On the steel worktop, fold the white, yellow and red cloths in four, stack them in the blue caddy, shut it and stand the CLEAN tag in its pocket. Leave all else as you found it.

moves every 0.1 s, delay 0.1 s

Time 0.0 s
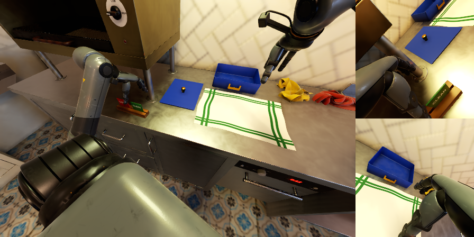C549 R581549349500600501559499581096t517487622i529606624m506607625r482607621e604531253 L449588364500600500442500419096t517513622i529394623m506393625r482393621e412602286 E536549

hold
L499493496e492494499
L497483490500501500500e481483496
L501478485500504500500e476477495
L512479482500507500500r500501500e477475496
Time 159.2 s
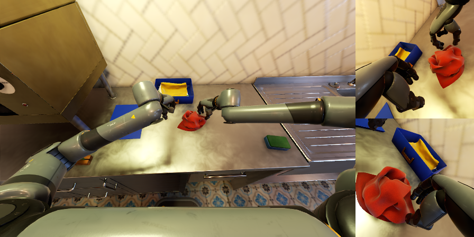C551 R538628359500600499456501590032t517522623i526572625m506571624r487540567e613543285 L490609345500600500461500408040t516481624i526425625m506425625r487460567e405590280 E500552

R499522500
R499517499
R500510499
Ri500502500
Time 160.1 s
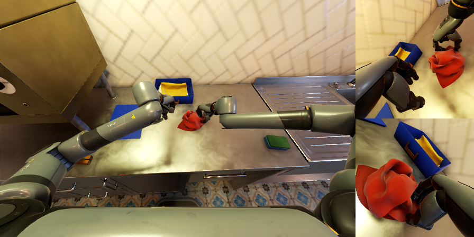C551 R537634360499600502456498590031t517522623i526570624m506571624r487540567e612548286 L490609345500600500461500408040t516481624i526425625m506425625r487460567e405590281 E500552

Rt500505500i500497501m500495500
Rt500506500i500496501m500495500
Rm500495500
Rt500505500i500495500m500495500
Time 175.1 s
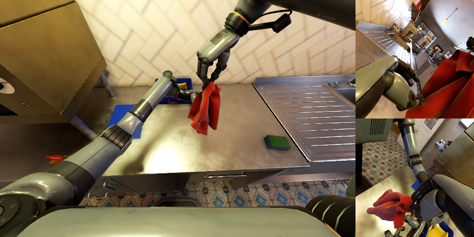C551 R528554334508600502404509475000t517544622i525558623m506551624r486543556e608516281 L534596339539513409408503461029t517476623i526430624m506430625r487460567e447590297 E500552

L501509494
hold
hold
hold
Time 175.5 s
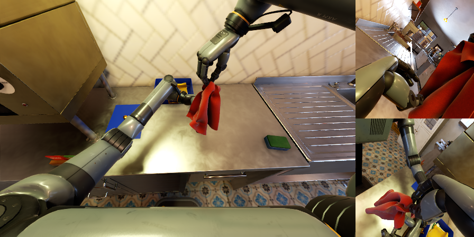C551 R528554334508600502404509475000t517543622i525558623m506551624r486543556e608516282 L535599337539514409408503461029t517476623i526430624m506430625r487460567e447593295 E500552

hold
hold
hold
hold
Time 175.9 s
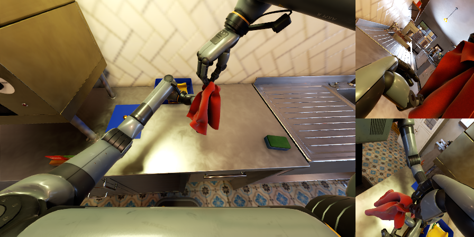C551 R528554334508600502404509475000t517543622i525558623m506551624r486543556e608516282 L535599337539514409408503461029t517476623i526430624m506430625r487460567e447593295 E500552

hold
hold
hold
hold
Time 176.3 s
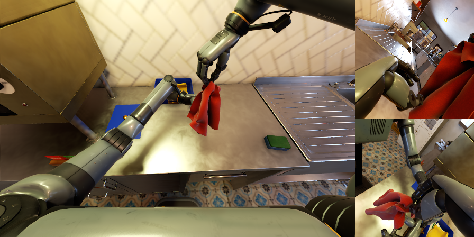C551 R528554334508600502404509475000t517544622i525558623m506551624r486543556e608516282 L535599337539514409408503461029t517476623i526430624m506430625r487460567e447592295 E500552

hold
hold
hold
hold
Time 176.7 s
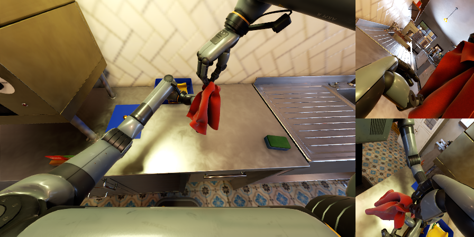C551 R528554334508600502404509475000t517544622i525558623m506551624r486543556e608516282 L535599337539514409408503461029t517476623i526430624m506430625r487460567e447593295 E500552

hold
hold
L499499499
L498495496e492499501
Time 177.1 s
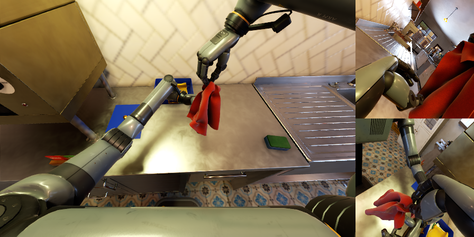C551 R528554334508600502404509475000t517544622i525558623m506551624r486543556e608516282 L535599337539514409408503461029t517476623i526430624m506430625r487460567e447593295 E500552

L497492493e485498501
L498493491e487500499
L499496491e492504497
L501498492
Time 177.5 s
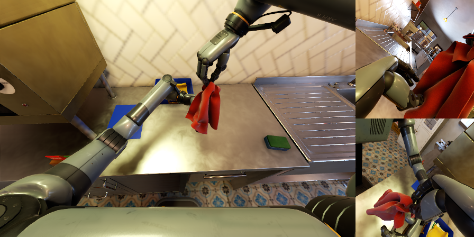C551 R528554334508600502404509475000t517544622i525558623m506551624r486543556e608516282 L534596333539514409408503461029t517476623i526430624m506430625r487460567e442593295 E500552

L502501492
L503504492
L503506493
L503503495500501500500
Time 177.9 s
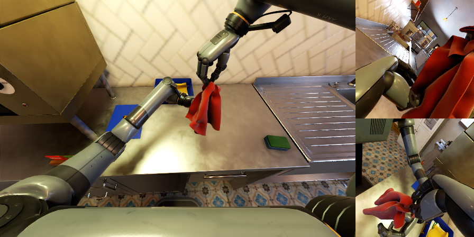C551 R528554334508600502404509475000t517544622i525558623m506551624r486543556e608516282 L535597331540514409408503461029t517476623i526430624m506430625r487460567e440595293 E500552

L501501498
hold
hold
hold
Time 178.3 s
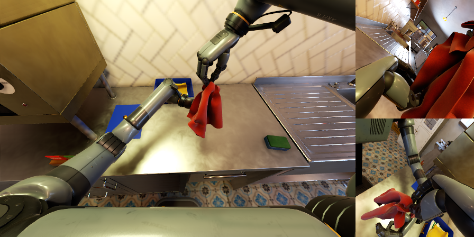C551 R528554334508600502404509475000t517544622i525558623m506551624r486543556e608516282 L535598330539514409408503461029t517476623i526430624m506430625r487460567e441595293 E500552

hold
hold
hold
hold
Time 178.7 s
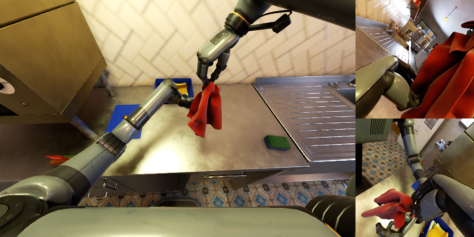C551 R528554334508600502404509475000t517544622i525558623m506551624r486543556e608516282 L535598330539514409408503461029t517476623i526430624m506430625r487460567e441595293 E500552

hold
hold
hold
hold
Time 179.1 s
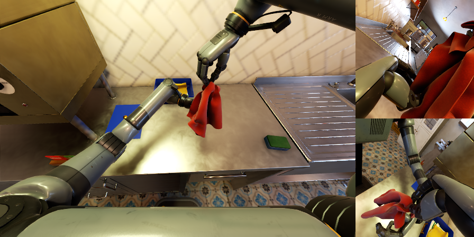C551 R528554334508600502404509475000t517544622i525558623m506551624r486543556e608516282 L535598330539514409408503461029t517476623i526430624m506430625r487460567e441595293 E500552

hold
hold
hold
hold
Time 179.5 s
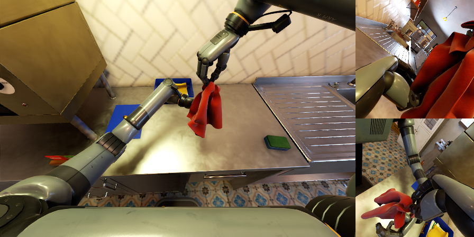C551 R528554334508600502404509475000t517544622i525558623m506551624r486543556e608516282 L535598330539514409408503461029t517476623i526430624m506430625r487460567e441595293 E500552

L500498499m500501500
L501497498t500496500i500504500m500505500
hold
Lt500496500i500504500m500505500
Lt500497500i500504500m500505500
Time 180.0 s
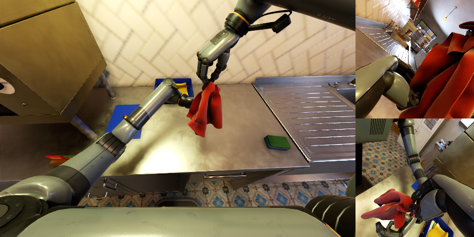C551 R528554334508600502404509475000t517544622i525558623m506551624r486543556e608516282 L536597329539514409408503461023t517473623i525433624m506434625r487460567e441595293 E500552

Lt500497500i500504500m500505500
Lt500497500i500504500m500505500
Lt500497500i500504500m500505500
Lt500496500i500504500m500505500
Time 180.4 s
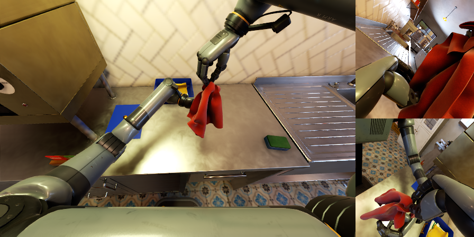C551 R528554334508600502404509475000t517544622i525558623m506551624r486543556e608516282 L536597329539514409408503461014t517470623i525438624m506440625r487460567e441595293 E500552

Lt500496500i500504500m500505500
Lt500496500i500504500m500505500
Lt500496500i500504500m500505500
Lt500496500i500504500m500506500
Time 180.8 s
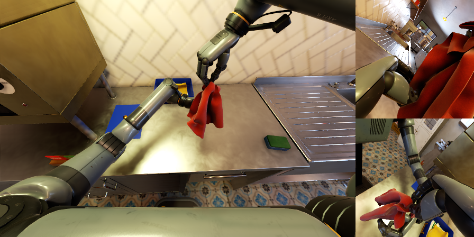C551 R528554334508600502404509475000t517544622i525558623m506551624r486543556e608516282 L536597329539514409408503461004t517465623i524443624m506446625r487460567e441595293 E500552

Lt500496500i500505500m500505500
Lt500496500i500505500
Lt500494500i499506500
Lt500496499i500503499m500503498
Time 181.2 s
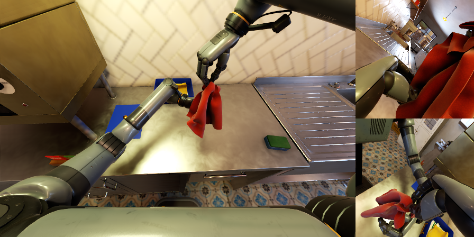C551 R528554334508600502404509475000t517544622i525558623m506551624r486543556e608516282 L536597329539514409408503461000t517464624i524446625m506450626r487460567e441595293 E500552

Lt501484495i499509497m500508496r500500498
Lt503471488i499515494m500514492r500500497
Lt505464483i499517492m500517489
Lr500500497
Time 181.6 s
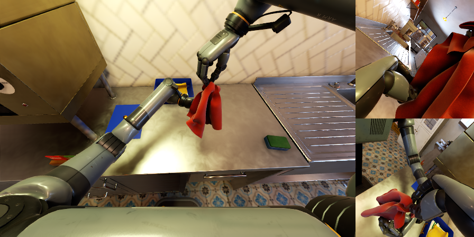C551 R528554334508600502404509475000t517544622i525558623m506551624r486543556e608516282 L536597329539514409408503461000t516464625i524449625m506451626r487460565e441595293 E500552

Lr500500497
Lt507465484r500500497
Lr500500497
Lr500500497
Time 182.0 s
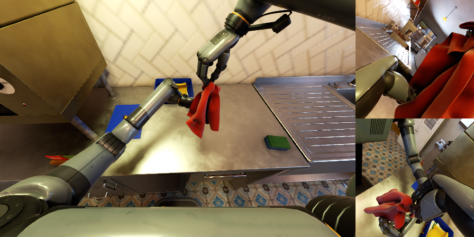C551 R528554334508600502404509475000t517543622i525558623m506551624r486543556e608516282 L536597329539514409408503461000t514463624i524451624m506451625r487460561e441595293 E500552

hold
Lr500499498
hold
Lr500499499
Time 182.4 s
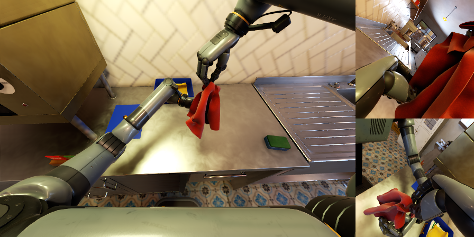C551 R528554334508600502404509475000t517543622i525558623m506551624r486543556e608516282 L536597329539514409408503461000t514463624i524451624m506451625r487459558e441595293 E500552

Lr500499499
Lr500499499
Lr500499499
hold
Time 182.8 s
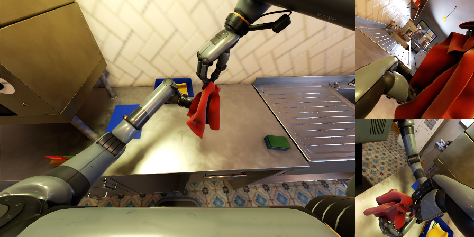C551 R528554334508600502404509475000t517543622i525558623m506551624r486543556e608516282 L536597329539514409408503461000t514463624i524451624m506451625r487458557e441595293 E500552

hold
hold
hold
hold
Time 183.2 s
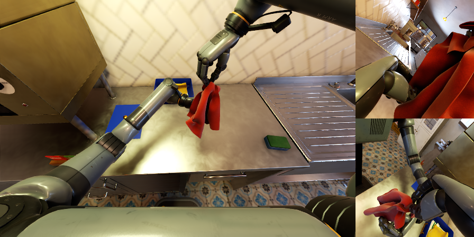C551 R528554334508600502404509475000t517543622i525558623m506551624r486543556e608516282 L536597329539514409408503461000t514463624i524451624m506451625r486457556e441595293 E500552

hold
R502500499 L499497502501499501500
R504500499 L498495504502497502500
R508500498500501500500 L497490509505495503500
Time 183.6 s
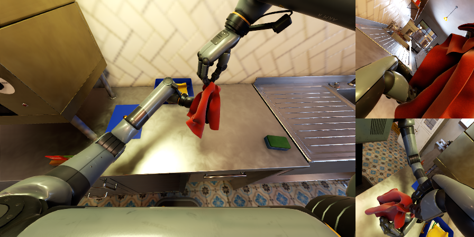C551 R528554334508600502404509475000t517543622i525558623m506551624r486543556e608516281 L535596330540515409408502460000t514463624i524451624m506451625r486457556e440595293 E500552

R512501497500502500500 L496486513507494505500
R516502496500502500500 L496481517509492507500
R519502496500503501500 L495478520510489508500
R521502495500503501500 L494475522511488508500
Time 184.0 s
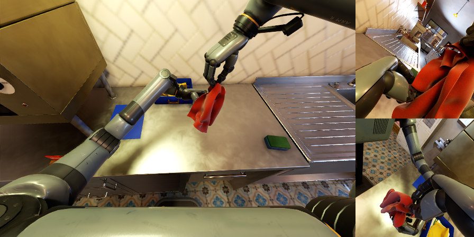C551 R534555333508600502403508477000t517544622i525558623m506551624r486543556e611516278 L534590337547529417413500451000t514462624i524450625m506450626r486457556e436592295 E500552

R521502495500503500500 L494475522512488508500
R521502496500503500500 L494474521512488509500
R520503497500503500500 L494474520510488510500
R516503499499504500500 L494474516509488511500
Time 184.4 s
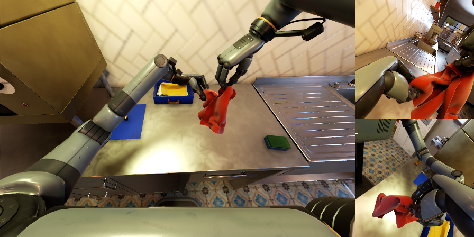C551 R543556331507600502402507482000t518544622i525558623m506551624r486543556e616518271 L531580347556549433424499435000t513462624i524451624m506450625r486457556e429585299 E500552

R512502501499504501500 L495474510508489512500
R508502503500504501500 L495473505506489513500
R506502504500504501500 L496472501505488513500
R504502505500504501500 L496471498504488514500
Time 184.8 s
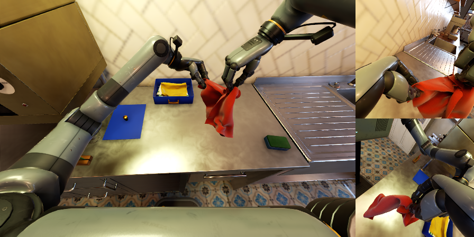C551 R549557332506600501401506489000t518544622i525558623m506551624r486543556e618519266 L529567352555568451439492421000t514462624i524451624m506450625r486457556e424572303 E500552

R502502506500504501500 L496471497504489515500
R502503506500504501500 L497471496504489515500
R502503506500504501500 L497472496503489515500
R503502506500505501500 L497472497503489515500
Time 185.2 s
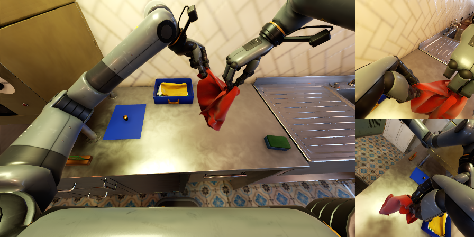C551 R549558335504600500400504494000t518544622i525558623m506551624r486543556e618519266 L527557351547580462454485412000t514462624i524450624m506450625r486457556e423561307 E500552

R502502506500505501500 L497472497503489515500
R502502506501504502500 L497471497504489515500
R502502506501504502500 L497471497503489515500e516459504
R503502506500504501500 L498472497503489515500e518461502
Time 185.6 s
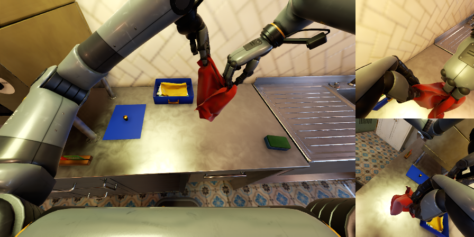C551 R550559338502600500400502501000t518544622i525558623m506551624r486543556e619520266 L525545350533591473473481405000t514462624i524451624m506451625r486457556e428545310 E500552

R503503505500504501500 L498473497503489514500e520463500
R502503505500504501500e499498499 L498477497503491512500e516469498
R501502504500503500500 L498481498503493509500e511472496
R500500502500502500500 L498487499502495506500e507477496
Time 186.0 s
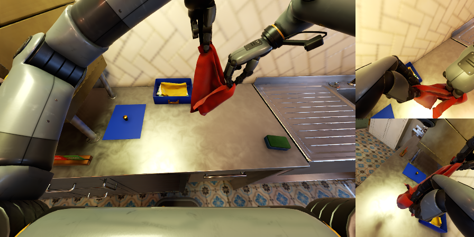C551 R551560340500600500400500508000t518544622i525558623m506550624r486543556e619519265 L524534349518596480492482402000t514462624i524450624m506451625r486457556e435529310 E500552

R500501501 L497492499501497504500e503483496
L498497500
hold
hold
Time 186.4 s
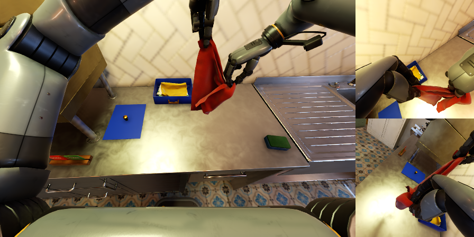C551 R551560341500600500400500509000t518544622i525558623m506550624r486543556e619519266 L523532349514598482496483402000t514462624i524450624m506451625r486457556e437522308 E500552

hold
hold
hold
hold
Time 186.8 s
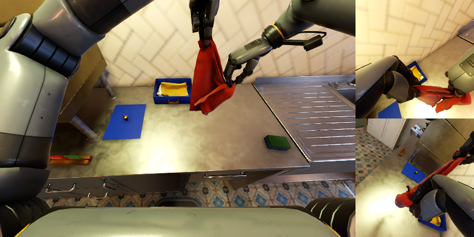C551 R551560341500600500400500509000t518544622i525558623m506550624r486543556e619519266 L523532349514598482496483402000t514462624i524450624m506451625r486457556e437522308 E500552

hold
hold
hold
hold
